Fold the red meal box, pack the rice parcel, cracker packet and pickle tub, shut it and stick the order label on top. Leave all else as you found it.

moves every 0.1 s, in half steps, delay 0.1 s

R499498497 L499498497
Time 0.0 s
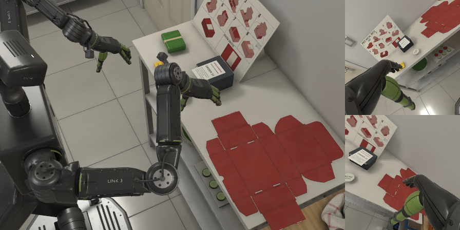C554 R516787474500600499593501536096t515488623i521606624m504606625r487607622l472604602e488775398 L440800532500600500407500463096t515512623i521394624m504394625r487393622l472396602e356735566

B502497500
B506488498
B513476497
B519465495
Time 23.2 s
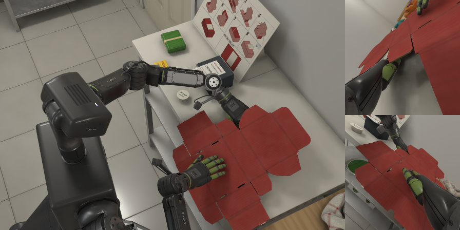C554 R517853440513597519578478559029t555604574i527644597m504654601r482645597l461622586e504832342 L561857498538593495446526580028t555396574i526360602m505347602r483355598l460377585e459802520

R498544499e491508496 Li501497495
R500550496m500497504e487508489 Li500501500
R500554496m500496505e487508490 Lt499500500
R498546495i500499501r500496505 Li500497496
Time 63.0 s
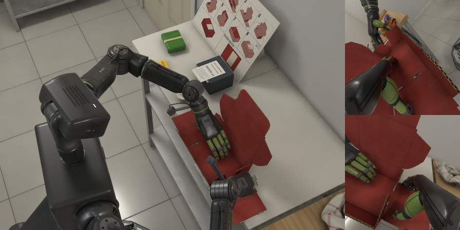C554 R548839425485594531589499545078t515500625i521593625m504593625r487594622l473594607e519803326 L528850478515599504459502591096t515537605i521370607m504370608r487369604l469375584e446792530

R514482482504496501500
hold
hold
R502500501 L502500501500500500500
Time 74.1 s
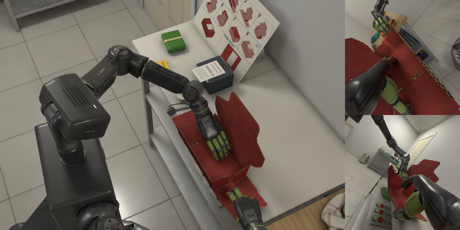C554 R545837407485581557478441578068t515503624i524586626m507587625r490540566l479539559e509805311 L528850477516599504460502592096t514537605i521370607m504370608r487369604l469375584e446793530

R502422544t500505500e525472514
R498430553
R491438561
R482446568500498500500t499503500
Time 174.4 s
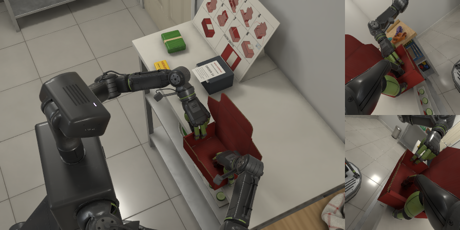C554 R540846441500600501456499590069t515504624i524592625m506586624r490541565l478540558e527796351 L515837478509598483451519585007t516461623i524439624m505439624r490457557l478458551e433820522

Lt505465480m500512495
hold
L501492496502500501500
L504492495
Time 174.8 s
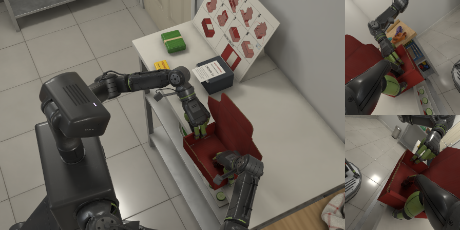C554 R540846441500600501456499590069t515504624i524591625m506586624r490541565l478540558e527796351 L515837478509598484451519585004t516459623i523441624m505440624r490457556l478458551e433820522

L505492493502500501500
L506492491502500501500
L506492491502500501500
L506494491502500501500
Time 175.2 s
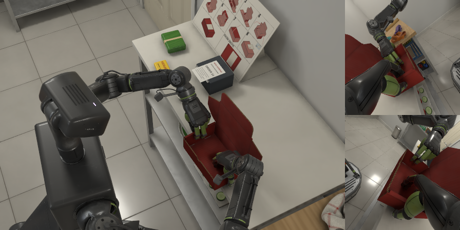C554 R540846441501600501456499590069t515504624i524591625m506586624r490541565l478540558e527796351 L515837478508599486451517585004t516459623i523441624m505441624r490457556l478458551e434819522

hold
L506492491
hold
Lt505464479i498512496
L506496491500500500500t504468482i498510496m501510495
L506502491504500501500t503472486i499508498m501507497
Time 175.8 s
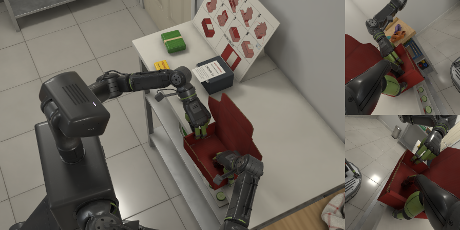C554 R540846441501600501456499590069t515504624i523591625m506586624r490541565l478540558e527796351 L516837478508599487451515586004t515460623i523441624m505441624r490457556l478458551e435819522

L506510491507500505500t503475488i499506498m500505498
L504518489509500506500t502477490i499504499m500504499
R496536490 L504526491509500506500t502479491m500503499
L504532491510500508500t502482493i499506498m500506497
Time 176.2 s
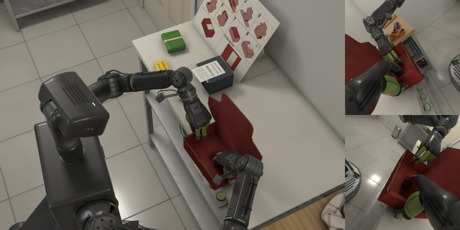C554 R540846441501600501456499590069t515504624i523591625m506586624r490541565l478540558e527796351 L516837478506599490450512586004t516460623i523441624m506441624r490457556l478458551e437818522

L504540489509500510500t501484493i500505498m499506497
L504546489509500510500t501485494
L504540491508500507500m499504499
L502538494506500507500
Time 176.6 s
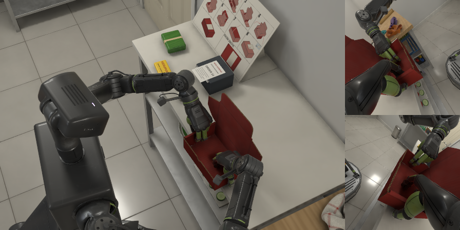C554 R540846441501600501456499590070t515504624i523592625m505586624r490541565l478540558e527796351 L516840477503600497450504586005t516462624i523443623m506442623r490457555l478458550e439818521

Li499502500
Lt501483494
Ll500500501
Lt501485495i500501499m500501499
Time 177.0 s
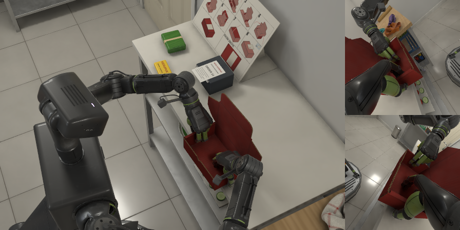C554 R540846441501600501456499590070t515504624i523592625m505586624r490541565l478540558e527796351 L516840477503600500450501586005t516463624i523443624m505443623r490456554l478458550e439818521

Lt501488497i500499500m501500500
L500534496t500491498i500498501m501499501
L500536496t500492498i500497501m500498501
Lt500493498m500498501r500501503
Lt500493498i501498500m500498501r500501504l501501502
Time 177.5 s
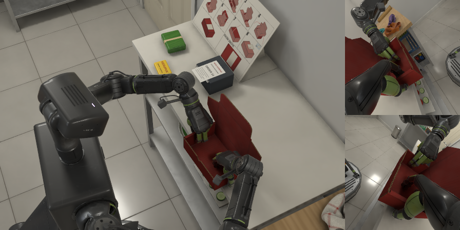C554 R540846441501600501456499590070t515504624i523592625m505586624r490541565l478540558e527796351 L517841477504600501450501586009t516465625i523441624m506442624r490457554l478458551e439818521

L499536497t500493498r500501505
Lt500493498m500499500l501501503
Lt500493498i500499500m500499500r500501506
Lm500499500l501501502
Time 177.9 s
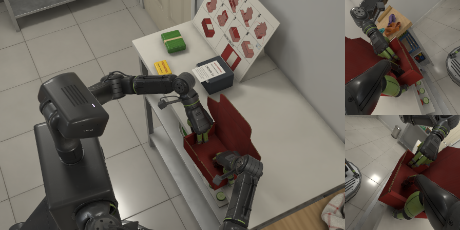C554 R540846441501600501456499590070t515504624i523592625m505586624r490541565l478540558e527796351 L517841477504600501450501586012t515467625i524439624m506440625r490457554l478459552e439818521

Li500499501r500502506
Lt500493499r500502506l500501502
Lr500501506
Lr500501506
Ll501500501
Lr500501507
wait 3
Lt500493498
hold
Lm500499500
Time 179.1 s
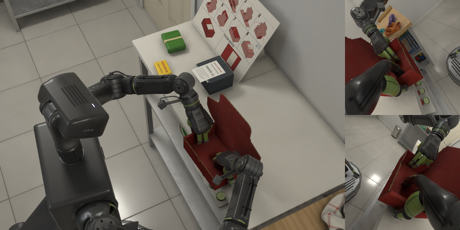C554 R540846441501600501456499590070t515504624i523592625m505586624r490541565l478540558e527796351 L517841476504600501450502586015t515468625i524438625m506438624r490459556l479461556e439818521

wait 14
R494500493 L496526500t500491498i500501500m500501500
R493464495 L496516500t501485496i499504499m500504499r500500506
R497428497e512454503 L496508500t502478493i499507498m500507498r500500504l500499498
R497410492i500498500m500504500r500500502l500500501e511446494 L496502500t502477491i499507497m500507497r499499501
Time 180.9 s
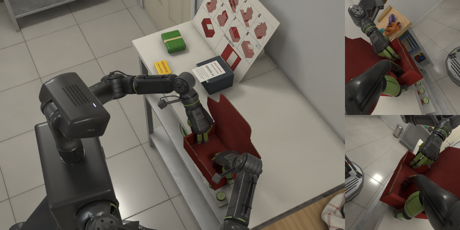C554 R539843440501600497456503590069t515504624i524591625m506586625r490541565l478540558e528794351 L517840477503600501450501586012t515466625i523439625m506439624r490459557l479461556e439818521

R497412480502496501500 L494502498t502480492i499507498m499506498r499499499
R502420468506498502500i500499500m500503500 Li499508497l501499498
R517440462506512507500l501499501 Lr500500499
R530462462504526510500 L500502500r500500499l500499498
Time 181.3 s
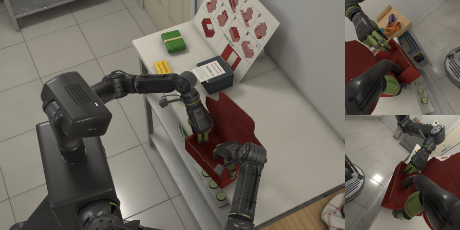C554 R539827437501600498454503589069t515505624i524589625m506589625r490541566l478540559e529785347 L517840477501600500450500586005t516461624i523440625m506442624r490457557l478460554e440818521

R536472465504532512500 L518502509499502502500l500500498
R537476467503534510500 L538500519499506502500
R536476469503534508500 L546500525499506502500
R533476470505534509500 L546500525500506500500
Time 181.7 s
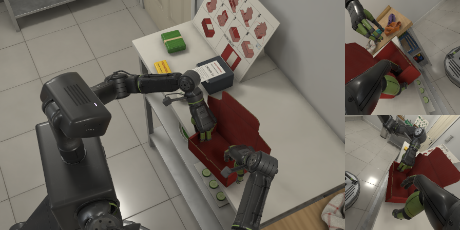C554 R546818429493600502476496597069t515505624i524589626m506589625r490541566l479539560e528784339 L521840479500600500452500587005t516461624i523440625m505442624r490457556l478459552e444817520

R531476469505534509500e492484465 L544500524500506500500
R529476471505534509500e491484464 L545502522500506500500
R528476472506536507500e491490468 L545502522500506500500
R529476475504536506500 L541502523500506500500
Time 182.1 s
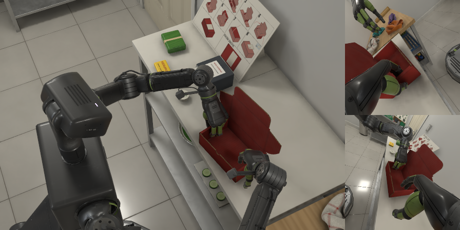C554 R553813423489599508498492600069t515505624i524589626m506589625r490541566l479539560e526781330 L530840483500600500455500589005t516461624i523440625m505442624r490457556l478459551e453814517

R527478476505534504500 L525502514t500482493l500499499
R526478478507534505500
R524478477507534505500
R522480477505534504500 L497502501
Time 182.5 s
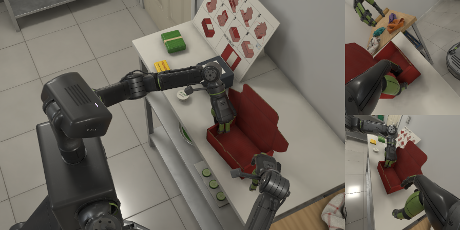C554 R560808418487598516528488595069t515505624i524589626m506589625r490541566l479539560e524779324 L537840487500600500458500591005t516461624i523440625m505442624r490457556l478458551e458812515

R523480479505536504500
R523480481507536505500
R520480482507534503500
R517482485506532502500
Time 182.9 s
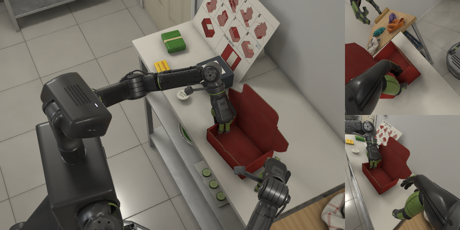C554 R566804413489596524553485583069t515505624i524589626m506589625r490541566l479539560e521778318 L537840487500600500458500591005t516461624i523440625m505442624r490457556l478458551e458812515

R510490491504520501500
hold
R500498500
hold
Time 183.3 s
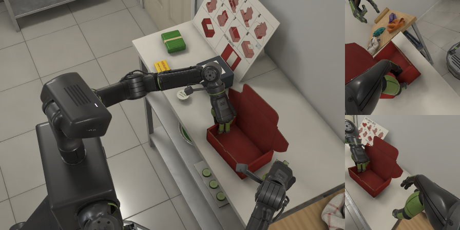C554 R568801411492595529565484574069t515505624i524589626m506589625r490541566l479539560e520777315 L537840487500600500458500591005t516461624i523440625m505442624r490457556l478458551e458812515

hold
L497502503500504500500
L497502503500510500500
L497502503500512500500t499482493
L497502503500514500500
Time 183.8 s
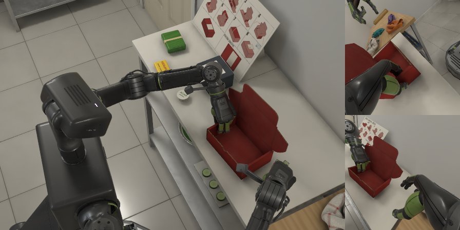C554 R569801411492595529565484574069t515505624i524589626m506589625r490541566l479539560e520777316 L537840487500600500462500592005t516461624i523440625m505442624r490457556l478458551e459811514

L495502502500514500500
L495502502502512501500
L495500502502508501500
hold
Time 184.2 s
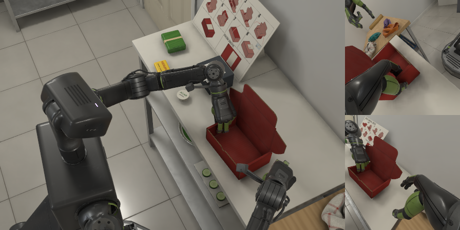C554 R569801411492595529565484574069t515505624i524589626m506589625r490541566l479539560e520777316 L537840488500600500470500596005t516460624i523439625m505442624r490457556l478458551e461810514

Lt498483493i499510496
hold
Lt498487495i499508497m500504498
Lt499496499i500502500m500501500
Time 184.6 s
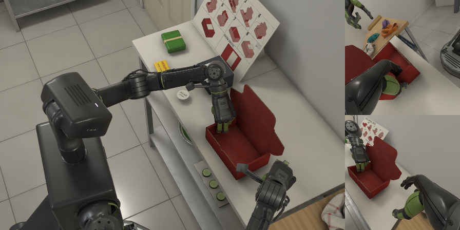C554 R569801411492595529565484574069t515505624i524589626m506589625r490541566l479539560e520777315 L537840488500600500472500596005t516460624i523439625m505442624r490457556l478458551e461810514

Lt500501500i500499500m500499500
Lt500503500i500497500m500497500
Lt500505500i500495500m500495500
Lt499521500i500482501m500481501r500501502l501502503
Lt499531500i500472501m500472502r500502508l500501503
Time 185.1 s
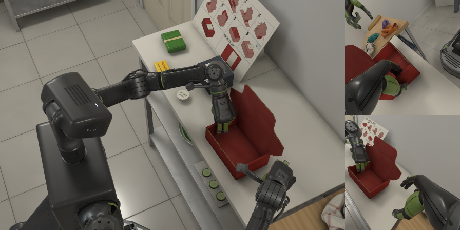C554 R569801411492595529565484574069t515505624i524589626m506589625r490541566l479539560e520777315 L537840488500600500472500596009t516463624i523437625m505440624r490457556l478458551e461810514

Lt499538500i500465500m500466502r500502507l501502506
Lt500530499m501470500r500501507l500501503
Lt500520498r500502508l501502503
Li500495499r500501509l501501503
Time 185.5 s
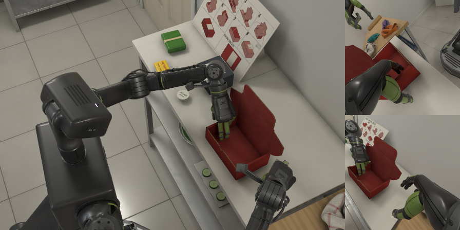C554 R568801411492595529565483574069t515505624i524589626m506589625r490541566l479539560e520777316 L537840488501600500472500596079t515498625i524402626m506407626r490459561l478460555e461810514

Ll501500503
Lr500499508l501500502
Lr500498507l500500501
L497504497r500497507l500500501
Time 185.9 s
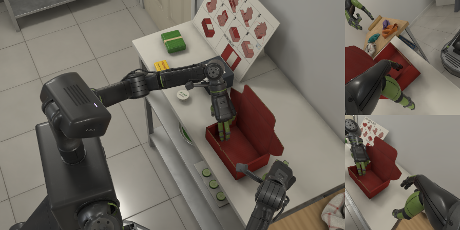C554 R568801411492595529565483574069t515505624i524589626m506589625r490541566l479539560e520777316 L537839488502600500472500596096t515512623i523396625m506394625r490462566l479461559e461810514

L497474497
L494440500
L483410510499500502500r500500498
L471406525500498500500r500501495
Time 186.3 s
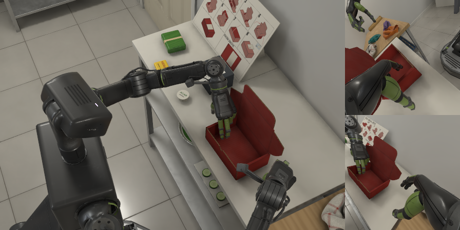C554 R569802411491595529565484574069t515505624i524589626m506589625r490541566l479539560e520777316 L537833488500600500472500596096t515512623i523396625m506394625r490459572l479461560e462807515

L465432540503486499500r500501495
L466462549503474497500r500500498
L471482547504468495500r500500498
L476490540506466496500
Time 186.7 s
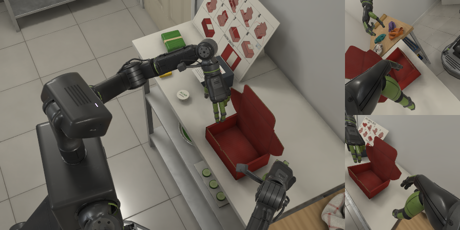C554 R568801411492595529565483574069t515505624i524589626m506589625r490541566l479539560e520777315 L531819495501600502465499594096t515512623i523396625m506394625r490460567l479461560e457803521

L476494538506464496500
L473494541507464494500
L467494551507466494500
L463496561507466494500
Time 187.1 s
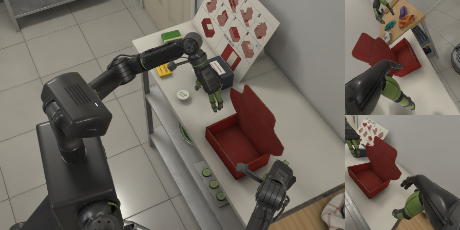C554 R569801411492595529565484574069t515505624i524589626m506589625r490541566l479539560e520777316 L525817505504600507439497579096t515512623i523396625m506394625r490460566l479461560e445803527

L460496568507466494500
L458496574507464494500
L456496579506464496500e425478522
L452498582506466496500
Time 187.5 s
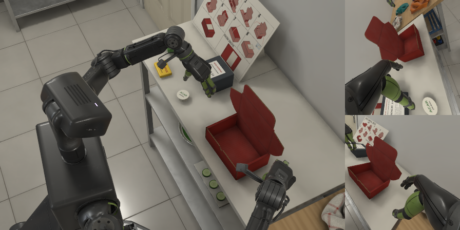C554 R568801411492595529565484574069t515505624i524589626m506589625r490541566l479539560e520777316 L518817518506599513422496563096t515512623i523396625m506394625r490460566l479461560e430802532

L451498586507466494500
L452498589507466494500
L452496589507466494500
L454498589506466496500
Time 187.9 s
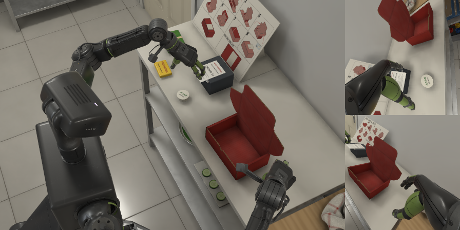C554 R568801411492595529565484574069t515505624i524589626m506589625r490541566l479539560e520777316 L507817540505598519407498536096t515512623i523396625m506394625r490460566l479461560e413795536

L459500593506466496500
L466502596506468496500
L474506597507470494500
L482508600509470495500
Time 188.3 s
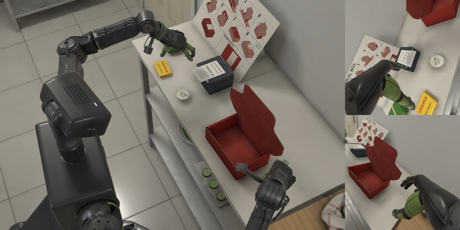C554 R568801411492595529565484574069t515505624i524589626m506589625r490541566l479539560e520777316 L498818561503597524401500511096t515512623i523396625m506394625r490460566l479461560e402788536

L488510601508472497500
L492512600506472496500
L497514600506474496500
L501514601506476496500
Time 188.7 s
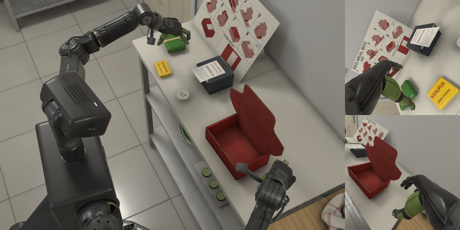C554 R568801411492595528565484574069t515505624i524589626m506589625r490541566l479539560e520777316 L495821584500596528401503489096t515512623i523396625m506394625r490460566l479461560e406791536

L503514602505476498500
L504514592505478498500
L505508553505488498500
L502500516
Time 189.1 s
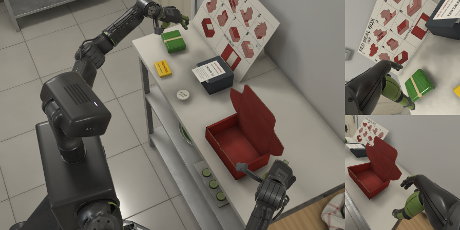C554 R568801412492596528565484574069t515505624i524589626m506589625r490541566l479539560e520776316 L495825606497595530404506472096t515512623i523396625m507394625r490460566l479461560e420794536

hold
L500494496502500501500
L500496496
hold
